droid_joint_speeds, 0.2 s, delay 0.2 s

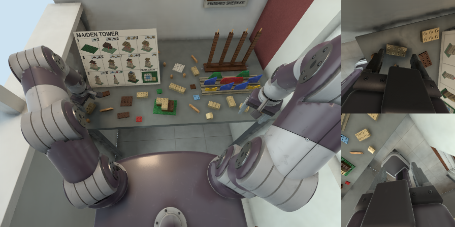R joints 35 -10 36 116 0 37 0, 281 -341 220, 1 0 -100, -58 -82 0, 71. L joints 24 43 26 80 -20 24 61, 479 409 57, 8 18 -98, 92 -38 0, 75. Torso joints 688. Base. Camera 6 -4 785, 47 -3 -88, -6 -100 0

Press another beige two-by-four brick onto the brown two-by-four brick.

[0.00, 0.00, 0.00, 0.00, 0.00, 0.00, -0.01, 0.25, -0.01, 0.11, 0.10, -0.10, -0.21, -0.14, 0.22, 0.20, 0.000, 0.000, 0.000, 0.00]
